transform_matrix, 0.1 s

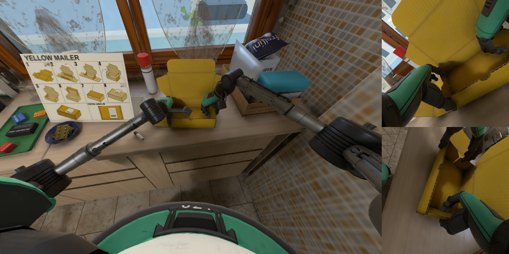R 538 -76 32, 9 -31 -94, 29 92 -28, 16, tips 15 33 122, 24 61 123, 9 67 125, -10 43 55, -22 42 50. L 498 125 54, 22 1 -98, -97 -4 -22, 85, tips 15 -1 126, 21 -90 127, 4 -114 122, -12 -96 122, -28 -96 106. Base. Head 3 50. Camera 91 5 493, 61 4 -79, 6 -100 0
right matrix: -0.952 0.293 0.093 0.538 0.252 0.915 -0.314 -0.076 -0.177 -0.276 -0.945 0.032; gripper: 0.016; thumb: 0.015 0.033 0.122; index: 0.024 0.061 0.123; middle: 0.009 0.067 0.125; ring: -0.010 0.043 0.055; little: -0.022 0.042 0.050
left matrix: 0.044 -0.974 0.220 0.498 -0.999 -0.043 0.011 0.125 -0.001 -0.221 -0.975 0.054; gripper: 0.085; thumb: 0.015 -0.001 0.126; index: 0.021 -0.090 0.127; middle: 0.004 -0.114 0.122; ring: -0.012 -0.096 0.122; little: -0.028 -0.096 0.106
base: 0.000 0.000 0.000
head: 0.059 0.876

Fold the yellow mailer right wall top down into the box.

right matrix: -0.950 0.298 0.091 0.539 0.258 0.916 -0.307 -0.076 -0.175 -0.268 -0.947 0.032; gripper: 0.001; thumb: 0.022 0.066 0.107; index: 0.021 0.045 0.117; middle: 0.005 0.043 0.112; ring: -0.011 0.043 0.057; little: -0.021 0.042 0.051
left matrix: 0.045 -0.983 0.181 0.497 -0.999 -0.044 0.007 0.126 0.001 -0.181 -0.984 0.045; gripper: 0.070; thumb: 0.015 -0.004 0.127; index: 0.021 -0.089 0.127; middle: 0.004 -0.104 0.124; ring: -0.012 -0.097 0.122
